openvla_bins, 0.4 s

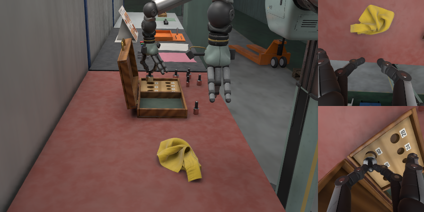R -48 -192 1726, 2 93 37, 88 16 -45, 8, tips 0 -14 144, 23 88 141, 0 11 146, -23 89 140. L 172 -50 1019, -2 92 40, -2 -40 92, 28, tips 0 24 145, 23 -101 131, 0 -22 147, -23 -101 131. Base. Camera 611, 2 -92 -40

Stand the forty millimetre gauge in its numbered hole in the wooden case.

132 131 129 128 128 128 0 128 128 128 128 128 128 128 128 128 128 128 128 128 128 128 128 128 128 57 128 128 128 128 128 128 128 128 128 128 128 128 128 128 128
